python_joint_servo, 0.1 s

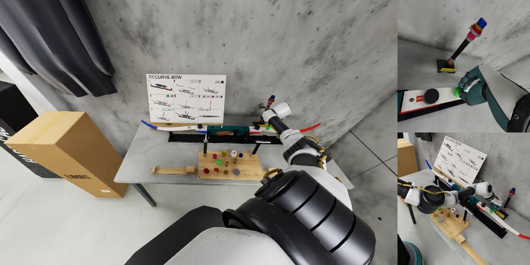R joints 6 60 53 32 -49 52, 315 -795 150, 1 -3 -100, 34 -94 3, 3, tips 15 40 122, 23 58 126, 6 59 126, -10 40 66, -21 39 60. Torso joints 442. Base. Head -34 47. Camera 52 -41 757, 56 -39 -73, -57 -82 0
arm.servo_j([0.104, 1.056, 0.919, 0.564, -0.857, 0.901])
arm.gripper.move(0.003)
arm.move_thumb(0.015, 0.040, 0.122)
arm.move_index(0.023, 0.058, 0.126)
arm.move_middle(0.006, 0.059, 0.126)
arm.move_ring(-0.010, 0.040, 0.066)
arm.move_little(-0.021, 0.039, 0.060)
torso.move(0.442)
base.move(0.000, 0.000, 0.000)
head.move(-0.601, 0.820)

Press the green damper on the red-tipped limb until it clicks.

arm.servo_j([0.129, 1.016, 0.870, 0.536, -0.837, 0.885])
arm.gripper.move(0.016)
arm.move_thumb(0.015, 0.027, 0.127)
arm.move_middle(0.006, 0.058, 0.126)
